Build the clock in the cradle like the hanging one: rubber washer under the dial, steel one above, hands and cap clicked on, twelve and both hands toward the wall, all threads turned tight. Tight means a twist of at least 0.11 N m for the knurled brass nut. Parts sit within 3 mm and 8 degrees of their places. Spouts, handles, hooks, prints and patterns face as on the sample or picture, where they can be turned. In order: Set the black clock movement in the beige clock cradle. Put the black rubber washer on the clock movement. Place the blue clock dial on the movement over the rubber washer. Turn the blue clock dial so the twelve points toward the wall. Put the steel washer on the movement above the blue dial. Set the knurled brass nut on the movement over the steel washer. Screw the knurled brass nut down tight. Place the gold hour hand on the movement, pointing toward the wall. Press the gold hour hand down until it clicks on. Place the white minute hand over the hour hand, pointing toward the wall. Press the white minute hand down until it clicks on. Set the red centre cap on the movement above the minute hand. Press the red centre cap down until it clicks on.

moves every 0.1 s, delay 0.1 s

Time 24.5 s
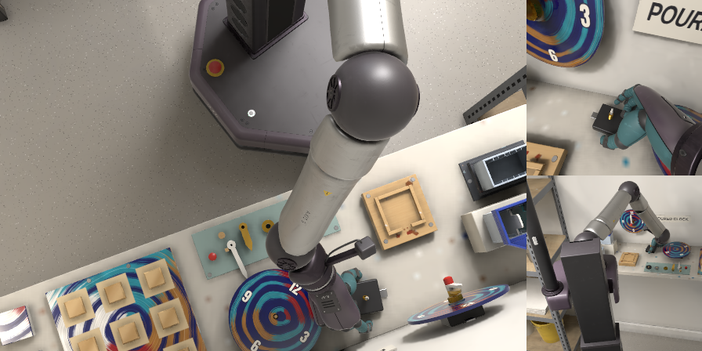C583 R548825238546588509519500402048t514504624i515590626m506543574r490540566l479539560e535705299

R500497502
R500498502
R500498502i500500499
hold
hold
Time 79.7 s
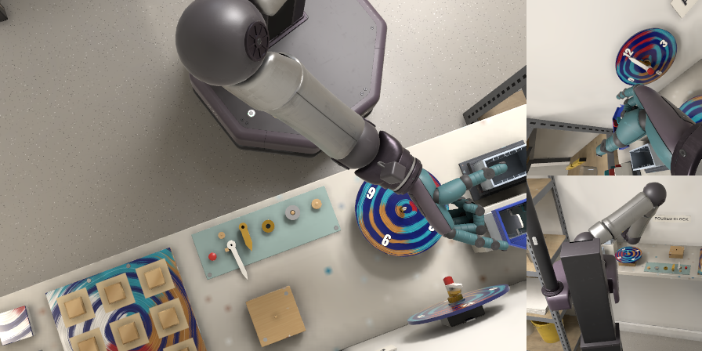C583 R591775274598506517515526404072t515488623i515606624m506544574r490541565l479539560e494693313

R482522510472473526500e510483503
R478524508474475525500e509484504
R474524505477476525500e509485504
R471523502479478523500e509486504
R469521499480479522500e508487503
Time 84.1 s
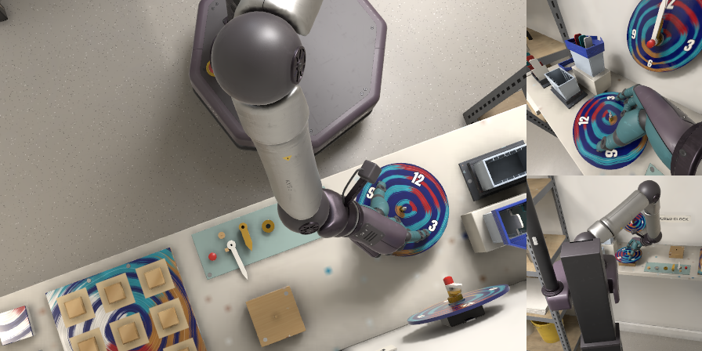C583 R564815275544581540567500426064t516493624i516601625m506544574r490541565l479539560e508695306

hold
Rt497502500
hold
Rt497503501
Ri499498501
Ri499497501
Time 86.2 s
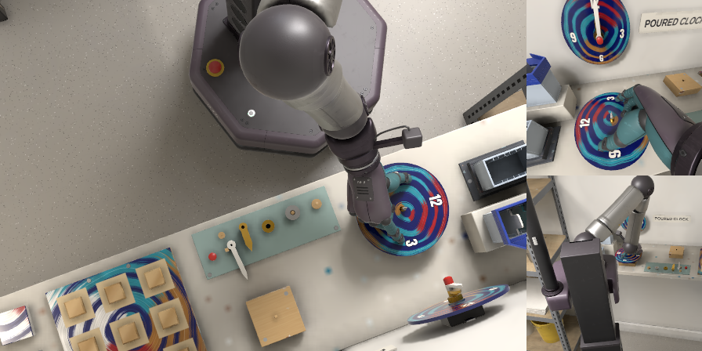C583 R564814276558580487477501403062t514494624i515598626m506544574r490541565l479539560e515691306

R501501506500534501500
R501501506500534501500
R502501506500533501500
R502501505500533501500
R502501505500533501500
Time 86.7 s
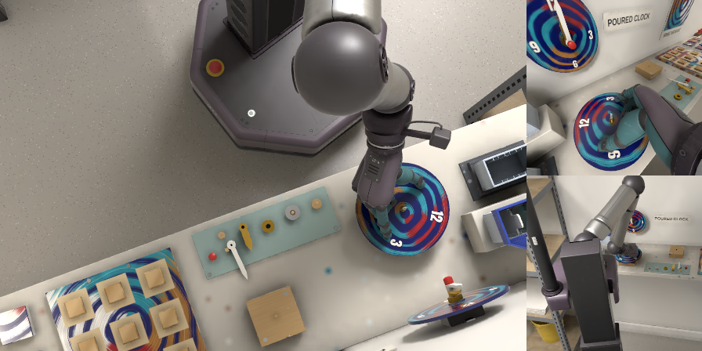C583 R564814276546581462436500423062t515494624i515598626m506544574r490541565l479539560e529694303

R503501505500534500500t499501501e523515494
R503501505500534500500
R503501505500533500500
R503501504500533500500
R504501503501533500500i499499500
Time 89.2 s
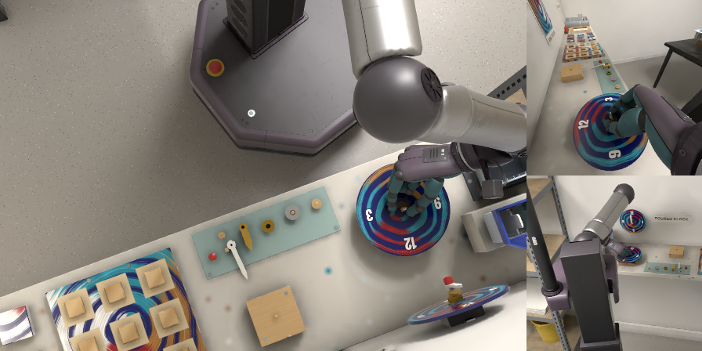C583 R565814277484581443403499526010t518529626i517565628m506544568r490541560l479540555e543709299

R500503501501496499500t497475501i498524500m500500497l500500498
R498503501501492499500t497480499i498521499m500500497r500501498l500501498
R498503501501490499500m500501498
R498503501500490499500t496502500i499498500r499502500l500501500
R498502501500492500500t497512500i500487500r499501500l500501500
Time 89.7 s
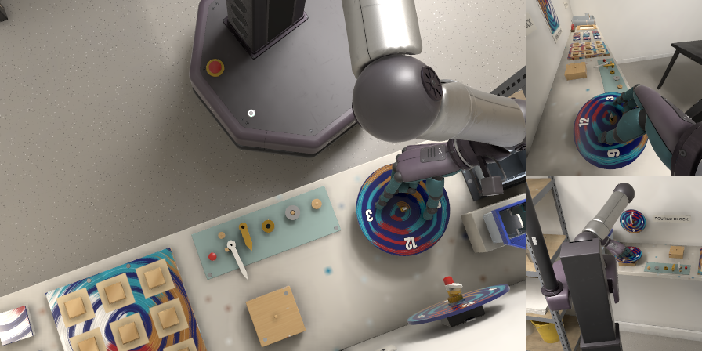C583 R565814277490581442402500517047t519505627i516589628m506545564r490542558l479540552e542708299

R498502501500494500500t497509500i500490500m500500499r500501499l500501499
Rt497505500i500494500
R500503500t497496500i499503500r500501498
R500503500500498499500t496492499i498507499
Rt496490499i498509499
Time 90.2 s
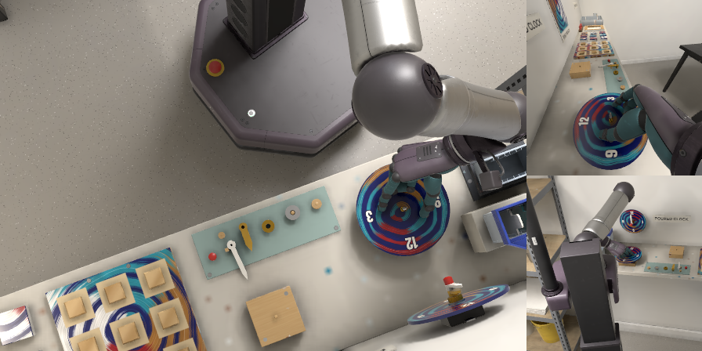C583 R565814277492581441401499512039t519510627i516584628m506545563r490543556l478541551e542707299

Rt496489499i499510499m500500501r500500501
Rt497491499i499508499m500500502r500499502l501499502
Rt497495499m500499503r500499503
Rt497504500i499496500
Rt498515501i500485501
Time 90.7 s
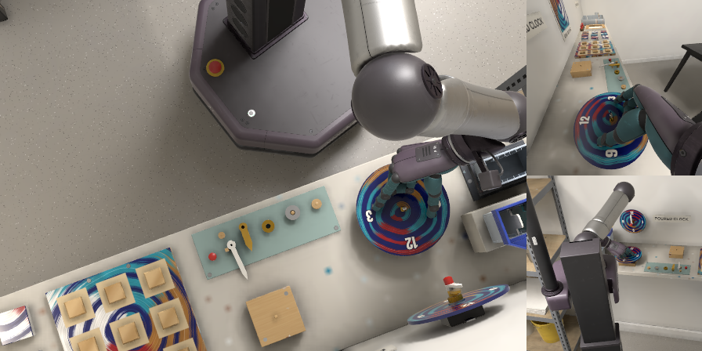C583 R565814277493581441401500511054t518500626i516594627m506544566r490542559l479540553e542707299

Rt498517501i500483501m500501499r500500499l500501499
Rt497508501i499491501m500501498r500501498
Rt496498500i498501500m500501497r500501498l500501498
R500503500501499500500t496491499i498507499r500501498
R499503501501496500500t496489498i498509498
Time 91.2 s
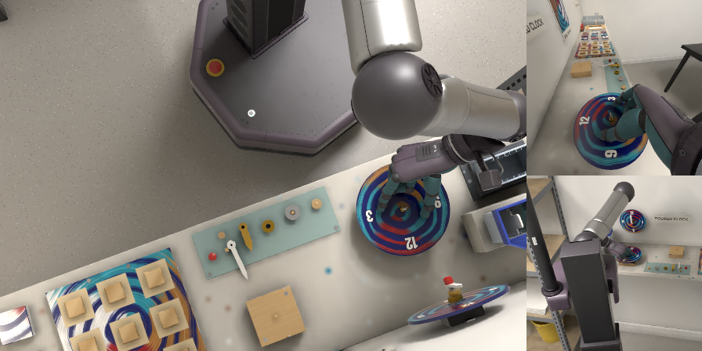C583 R565814277493580441401500511041t519509627i516585628m506545563r490543557l478542551e542707299

R499503501501494500500t497489498i499510498m500499502r500499501l500499501
R498503501501493499500i499508499m500499503r500499503l501499502
R498502501500494499500t497494499i499506499m500499504r500499504l501499503
Rt496495499m500500504l501499503
R499501501500497500500i499502499r500499503l500499503
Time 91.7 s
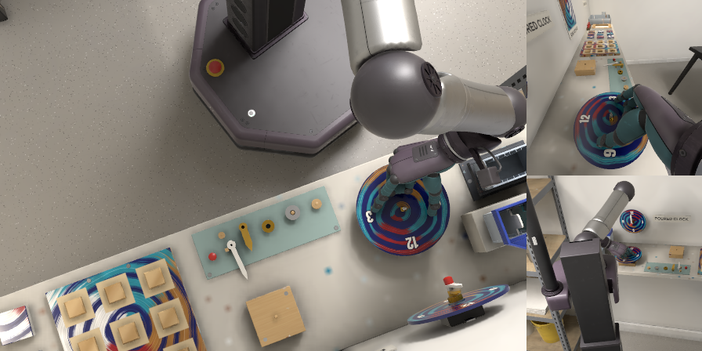C583 R565814277498581441400500504057t518498625i516596627m506544568r490542560l479540554e541706299

Ri499502499m500500502
Rm500500502r500499502
R499501501t497498500l500500501
Ri499501500m500500502
Rr500500501
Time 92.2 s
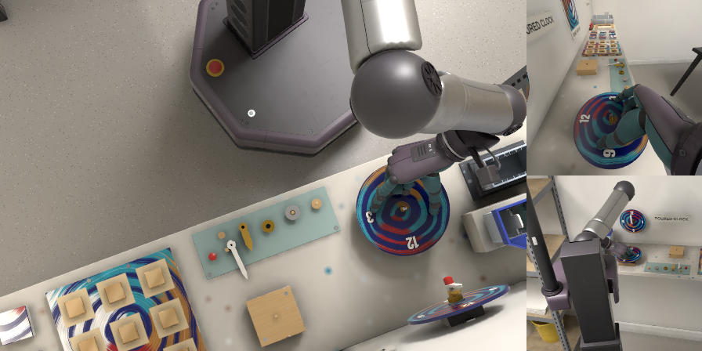C583 R565814277499581441400500502060t517496625i516597626m506544571r490540563l478539557e541705300

Rl501500501
Rt498503500i499497501
Rt498509501i499492502m500500498r500500499l500500499
Rt498515502i500486502m500500497r500500497l500500498
Rt498522502i500479502m500500497l500500498
Rt498517501i500483501m500500497r500500497l501501498
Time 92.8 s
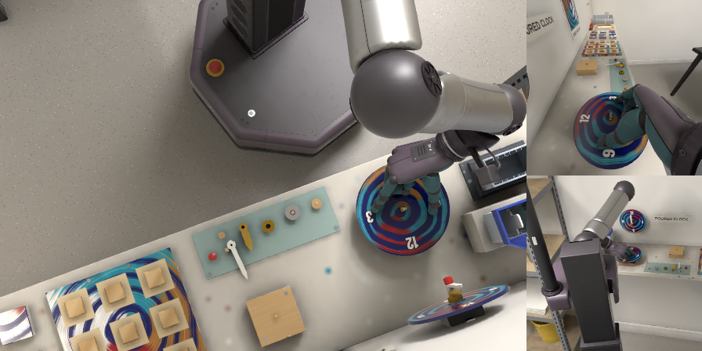C583 R565814277499581441400500502050t518502626i516591628m506544569r491540562l479539556e541705300

R500503501500499500500t497504500i499495500m500500497r500500497l501501498
R500503501500497500500t497494499i499505499m500500497l500501498
R499503501500496499500t497490499i499509499m500500497r499501497l500500498
R499503500501495499500t496489499i499510499m500501498r499501499l500501498
R498503500501495499500t497490499i499509499m500501500r499501500l500501500
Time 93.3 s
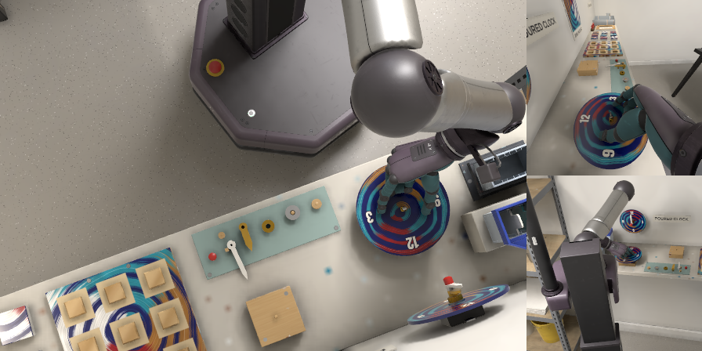C583 R565814277500580441400500499044t519506627i516588628m506544565r490541558l479541553e541705300

Rt497493499i499507499m500500502r500501502l500500501
R499502501500497500500t497495499i499505499m500499503r500500502l500499502
Rt497501500i499499500m500499503r500500503l501499502
Rt497511500i499488501r500500501
Rt498522500i500477501m500500499r500500499l501500500
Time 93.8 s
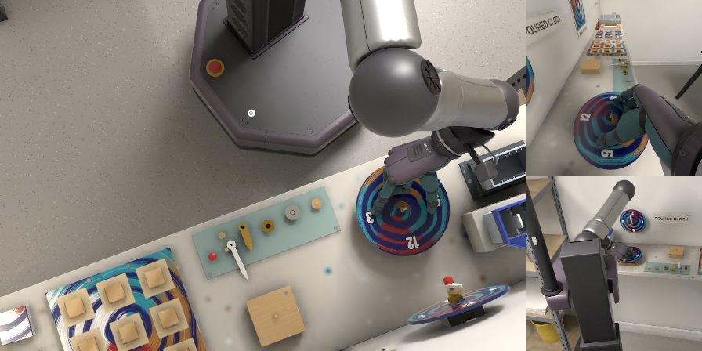C583 R565814277503581441400500495055t519499626i516595627m506544568r490541560l479540555e541704300

Rm500500497r500501497l500501498
Rt497507500i500492500
Rt497494500i499504500m500501497r500501497l500501498
Rt496488500i498509500l500501498
Rt496486499i498511499
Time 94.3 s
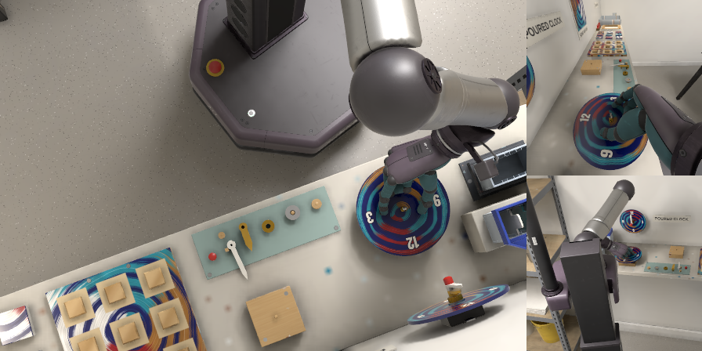C583 R565814277503581441400499495033t519514627i517581628m506544564r490542557l478542552e541704300

Rt496488499i498511498
Rt497490499i499509498m500500502r500500501l501499501
R499500502i499507499r500499502
R498495503t497493499i499507499m500499505r500499504
R498485506t497492498i499508498m500499507l501498505
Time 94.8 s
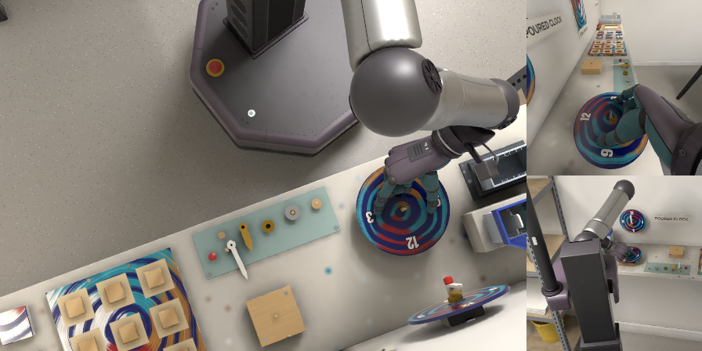C583 R565814277503581441400500495056t518499626i516595627m506544565r490542558l479541552e541704300

R498472508t498492498i499507498m500499508r500499507l500499504
R499467510l500499503
R499472509r500499504l500500502e492479506
R499482506
R499489503l500500502
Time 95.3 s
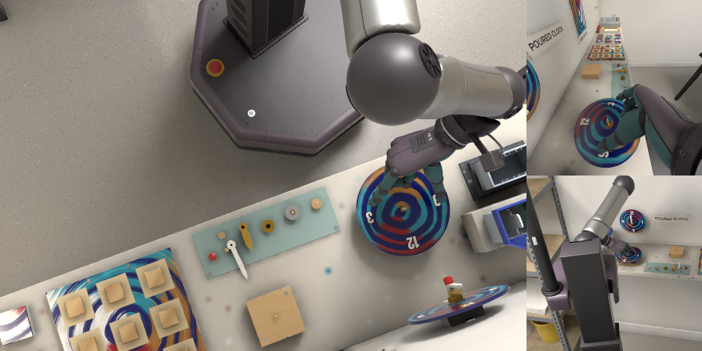C583 R564805280503581441400500495068t515490624i515603625m506543574r490540565l479539557e538696302

R500494502
R500496502l500500502
hold
R499498501
hold
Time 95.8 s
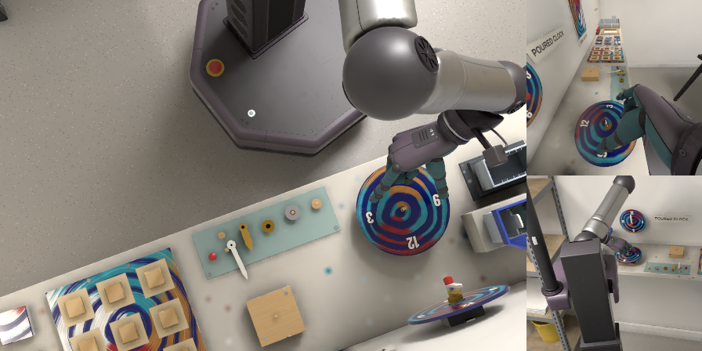C583 R564802281503581441400500495068t515490624i515603624m506543574r490540566l479539560e538694303

R499499501
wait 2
R499499500500495500500t500506502i500495502
R498499498500489500500t501523504i501479504m500500498r500500498l500500498
R497499496500482500500t500511502i500491502m500501500r499500500l500500499
R496500494500476500500t500495499i500505499m500500501r500500501l500499500
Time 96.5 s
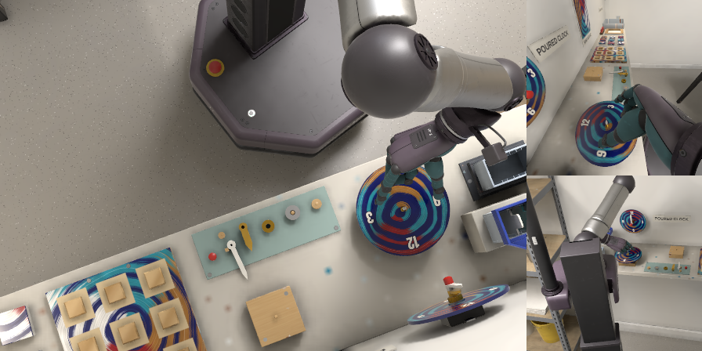C583 R564802280508581442401500486046t515506627i515589628m506543573r490540565l478540558e537693303

R496501493500472500500
R496503492500471500500e481490504
R497510494500474500500t500497499
R497518495500479500500
R498524498500486500500
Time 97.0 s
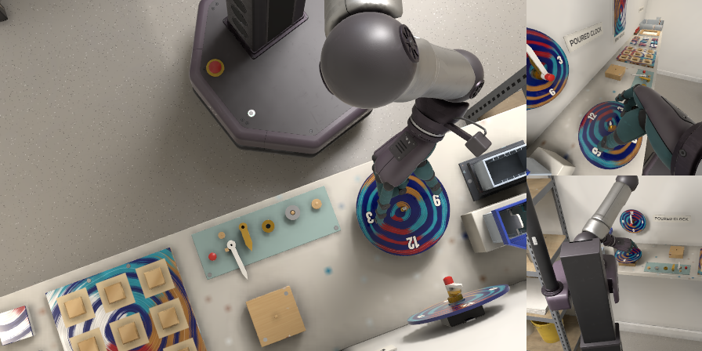C583 R564805277528581449413500451063t515494625i515600626m506543574r490540566l478539559e531690304

R499527499
R500522500
R500517501
R499511501
R499508501
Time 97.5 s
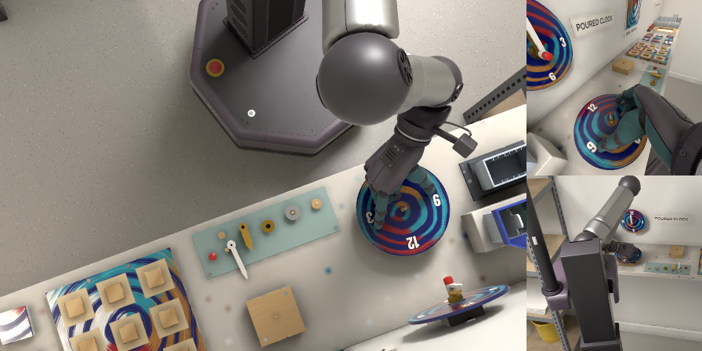C583 R564814277532581451416500446063t515493624i515600626m506543574r490540566l478539559e532697301

hold
hold
Rt500508501i500495501m500500499r500500499
Rt499517503i500486503m500500497r500500497l501501498
Rt500526502i501476503l501501497
Rt499516502i500485502m500500497r500500497
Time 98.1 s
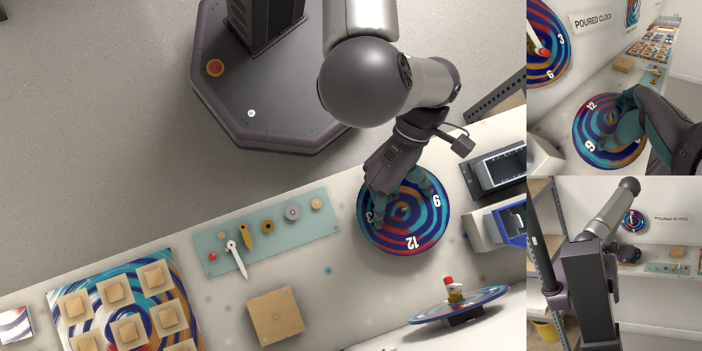C583 R564814277532581450416500446053t517500626i516593627m506543572r490540564l479539558e532698301

Rt498510500i500491500m500500497r500500497l501500498
R500503501501498500500t497499500i499500500m500500497r500500497l500500498
R500503501501496500500t497495499i499504499m500500497r500500497l500500498
R499503501501495500500t497492499i499507499m500500497r500500497l500500498
Rt496490499i498509499m500500497r500501498l500501498
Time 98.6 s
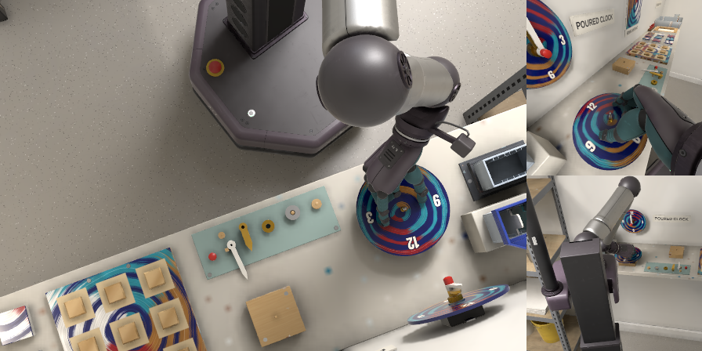C583 R564814277533581451417500444040t519509627i517585628m506543568r490540560l479540554e531698301

R499503501500497500500t497491499i499509499m500501498
Rt497493499i499507499m500501500r499502500l500501500
R499502501t497494499i499504499m500500502r499501502l500500502
Rt496498500i499500500m500500503
Rt496504501i499495501m500500501r500500501
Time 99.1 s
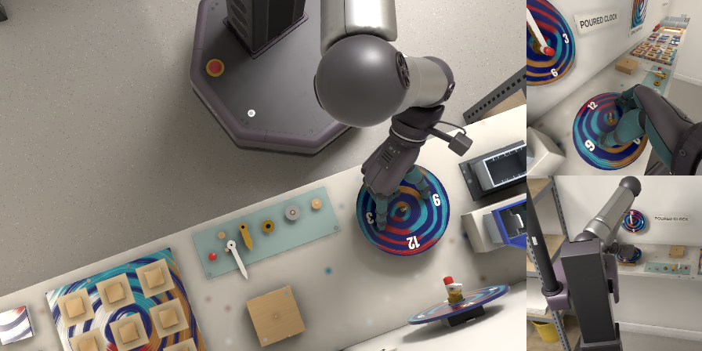C583 R564814277534581452419500441055t519500626i516595627m506544567r490541560l478541554e531698301

Rt497510501i499490501m500500498r500501498l500500498
Rt498518501i500481502
Rt498530499i501471499m500500497r500501497l501501498
Rt497519500i500480500l501501498
Rt496502500i499497500m500501498r500501498
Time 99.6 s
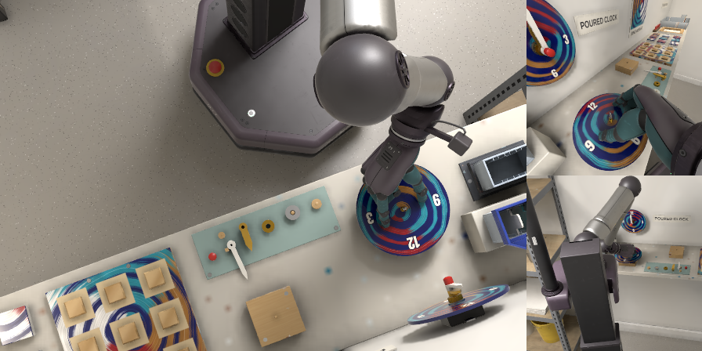C583 R564814277534581452419499441025t519519627i517575628m506544565r490543558l478541552e531697301

Rt497488500i499510500l500501499
R500502502t497485500i499513500
R499498503t496484499i498516499m500500502r500499501l500499501
R497491504t496481498i498519497m500499507r500498506l501498505
R495479507t497481497i499519496r500499506
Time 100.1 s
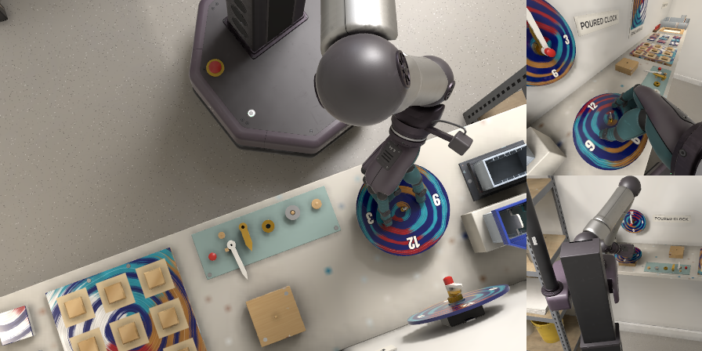C583 R564814277534581452419499441043t517507627i516587628m506545565r490542557l478541552e531697302

R493468508t499486497m500500506r500499504l500499504e488469513
R494470508m500500505r500500502
R496477506r500500502l500500502
R497487504r500500502
R498492503r500500502l500500502
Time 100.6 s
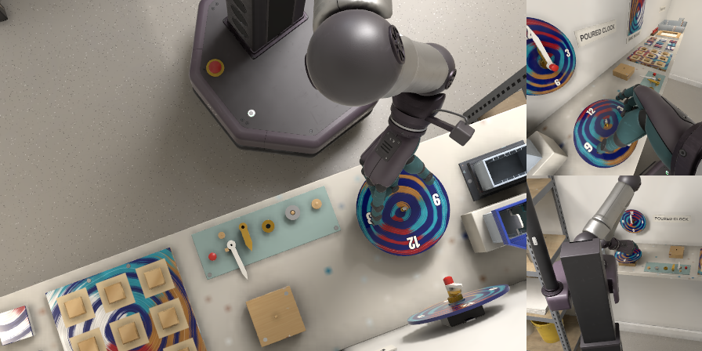C583 R562804279534581452419499441068t515490624i515602625m506544574r490541564l478540557e528687306

R499495502
Rr500499501
R500498501r500499501
Rl501499501
hold
R499499501
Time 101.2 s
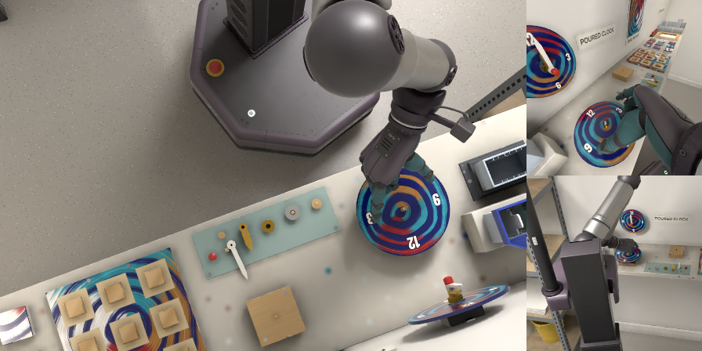C583 R562802280534581452419500441068t515490624i515602625m506544574r490540566l479539560e527686307

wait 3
R496499501t500503501i500498501
R490499501t500515501i500485501
R478499501500502500500i500486501
R467499501500503500500t500511500i500490500
R454503501500504500500t500510499i500492499
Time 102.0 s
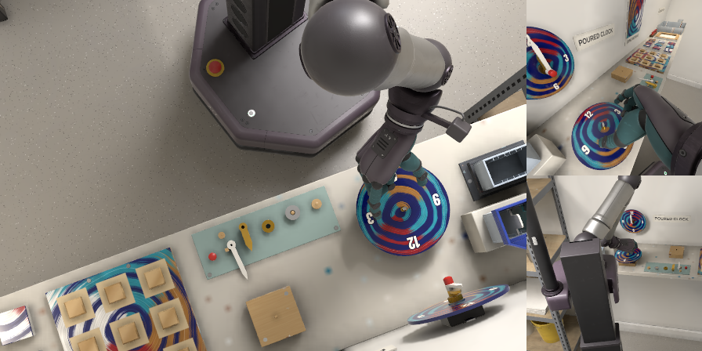C583 R558802280534581452419500442047t515504625i515589626m506544574r490540566l479539560e524684308

R446507501500505500500t500511500i500491500
R440515502501505500500t500511500i500490500e462509503
R439521502501506500500t499500500i500499500e460515501
R440525502500506500500t501515497i501484497m500500499r500500499l500501499
R442526501500506500500t500502500i500494500m500499500r500500501l500501500
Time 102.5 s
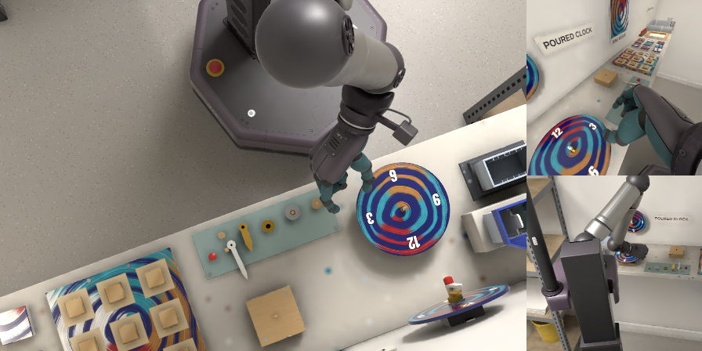C583 R536807280531581451415500447031t515515624i515578626m506544574r490540566l479539560e510688309

R448524502500505500500t500503500m500500501r500500501
R456520502500504500500t501513498i501487497m500500499r500500499l500500499
R468514502500503500500t503535489i504466487m500500497r500500497l500500497
R480509502t500497501i499504501m500500501r499500500l500499500
R489505501i496518504m500500502r500500501l500500501
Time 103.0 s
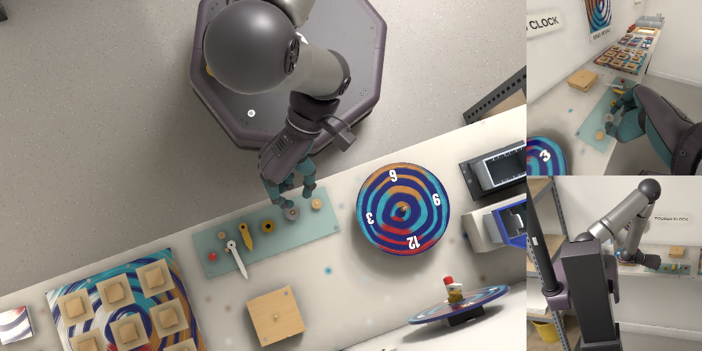C583 R517816281528581449412500453000t516540620i521550620m506543572r490540564l479540558e500694310

R495502501t499482504
R497501501
R498500501
hold
hold
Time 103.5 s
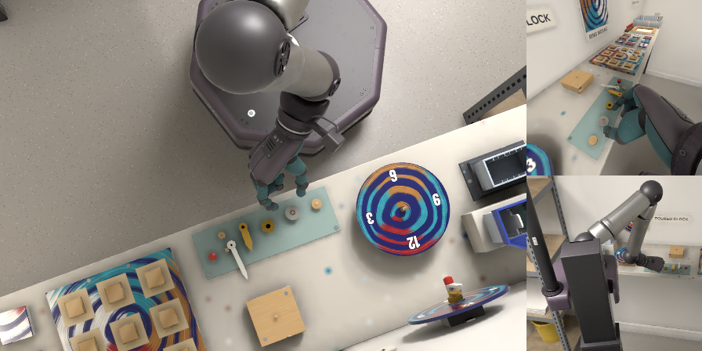C583 R515817281527581449412500453022t515521624i516572625m506543574r490540566l478539559e499694310

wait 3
R501503498500501500500
R503508495
R506515491
R507520489
R507520490
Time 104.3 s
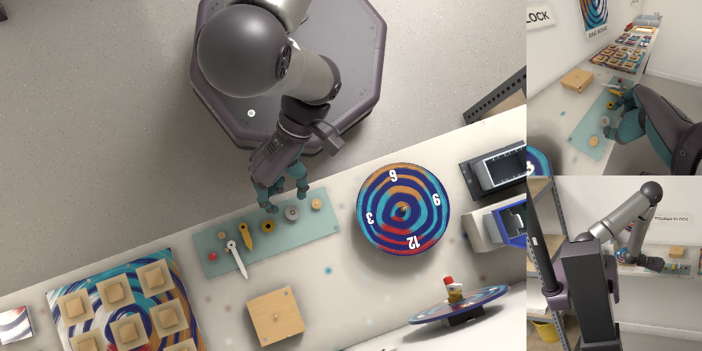C583 R516820279527581448411500454022t515521624i516572625m506543574r490540566l478540559e500698308

R505516492
hold
R501504499
hold
hold
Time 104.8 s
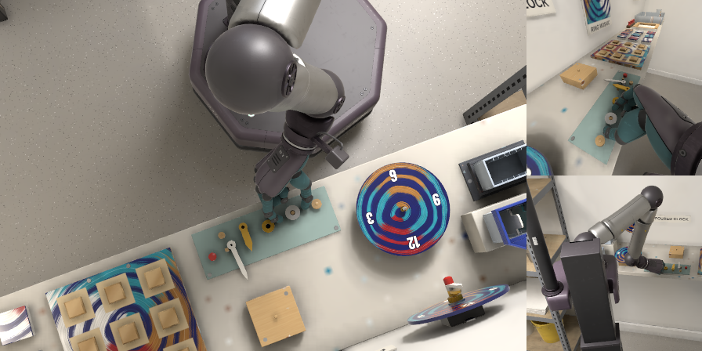C583 R517825276527581448411500454022t515521624i516572625m506543574r490540566l478540559e501702306

hold
Rt500506500i500496500
hold
Rt500506500
Rt500505500i500496500
Rt499504500
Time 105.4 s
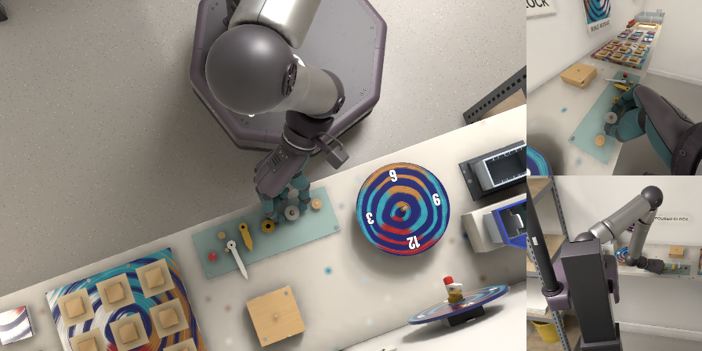C583 R517825276527581448411500454013t515528625i516568625m506543574r490540566l478540559e501702306

Rt499505500i499496500
Rt500499500i500496500
Rt500503499i500499500
Rt500508498i501495499m500500498r500500499l501500499
Rt501512497i501492498m500500497r500500497l501500497
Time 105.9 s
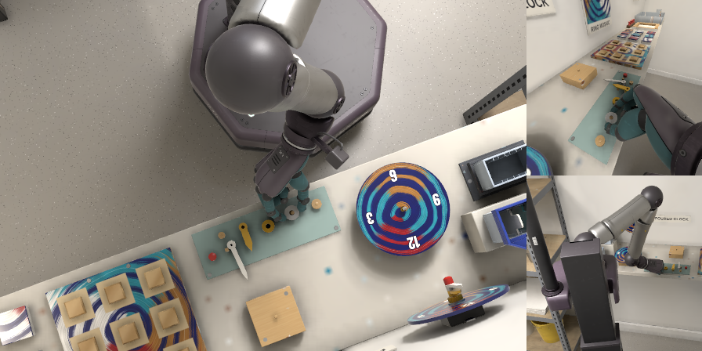C583 R517825276527581448411500454010t515529625i516566626m506543574r490540566l479540559e501702306

R500499501t500507498i500495498m500500497
R500496501t500505499i500497499m500500497r500500497l500500498
R500492501m500500497r500500497l500500498
R500487501m500500497
R500482501m500500497r500501498l500501498
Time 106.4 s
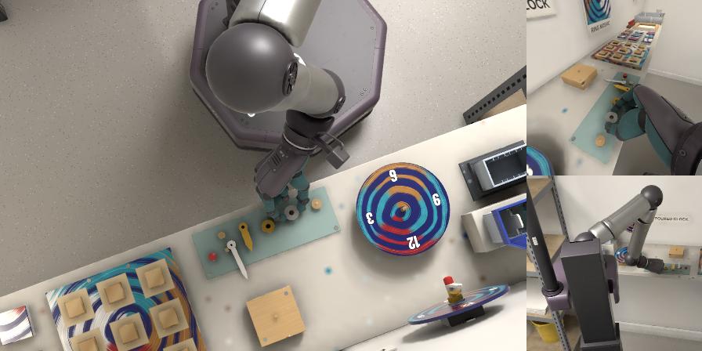C583 R517823276527581448411500454010t515530625i515566625m506544569r490540561l479540555e501701307

R500482501
R500483501
R500489501
hold
hold
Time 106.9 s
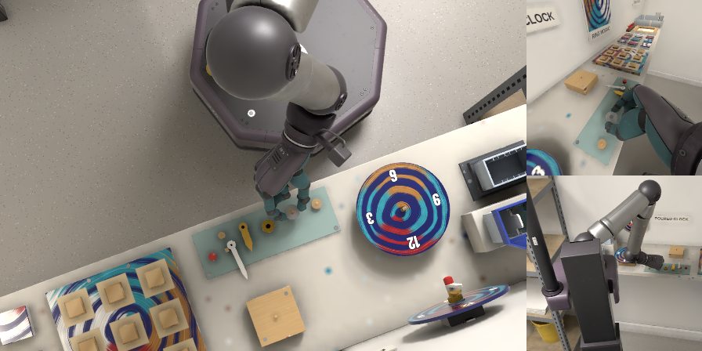C583 R517818276527581448411500454010t515530625i515566625m506544567r490541560l479541554e502695309

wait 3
R504496501
R511493502e504496500
R523487502500499500500
R535481502
R548474502500498500500
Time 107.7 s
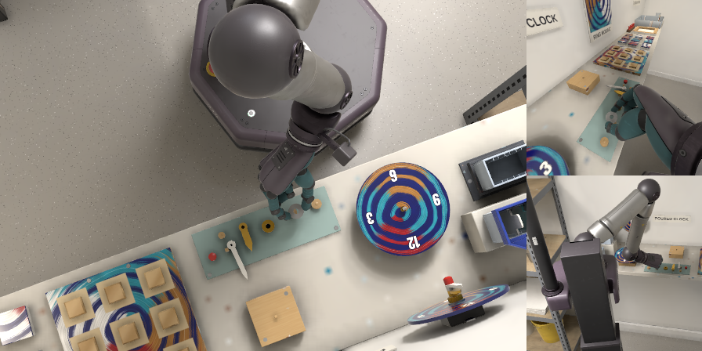C583 R520816276527581449411500454010t515530625i515566625m506544567r490541560l479541554e503693309

R558471503500498500500
R564471504500498500500
R568475504500498500500e542486499
R569483504500498500500e542496496
R567492504500498500500
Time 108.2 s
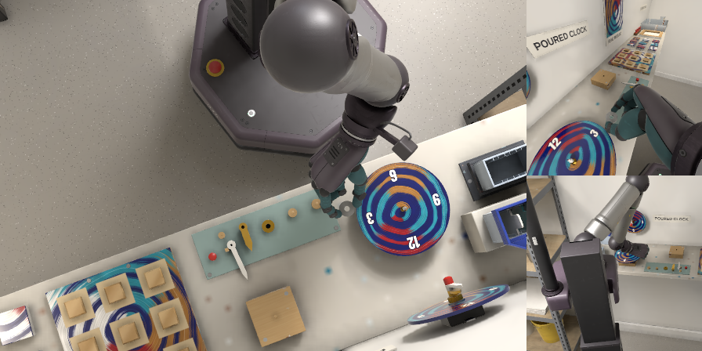C583 R545805276528581449413500451010t515530624i515566625m506544567r490541560l479541554e521685308

R555502503500498500500
R541510503
R523516502
R510518501
R502516501
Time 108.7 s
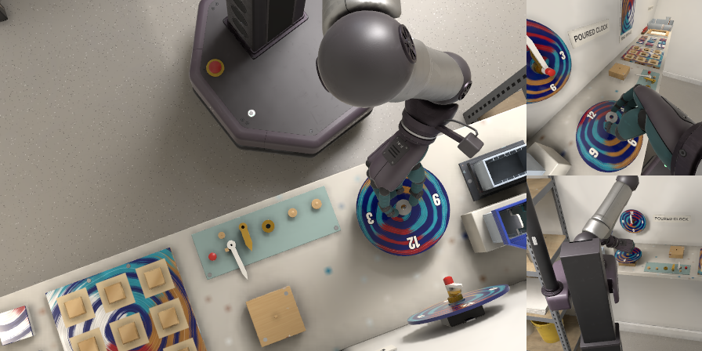C583 R564807277529582450414500450010t515530624i515566625m506544567r490541560l479541554e532691304

R500513501
R500509501
R500506501
hold
hold
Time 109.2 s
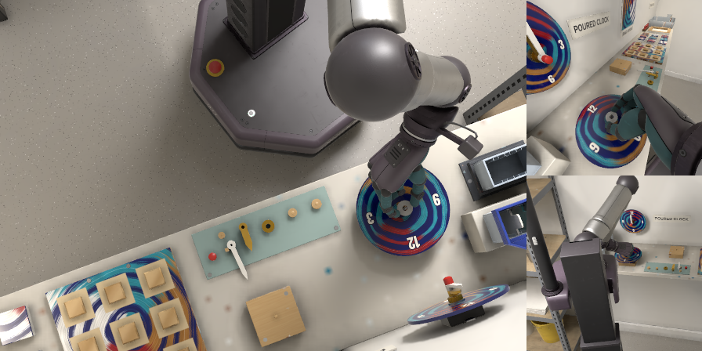C583 R565812277529582450414500450010t515530624i515566625m506544567r490541560l479541554e534695302

R499500501
R499500501
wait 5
R499500500
hold
hold
R499501500t499504499i501495499
R500502500
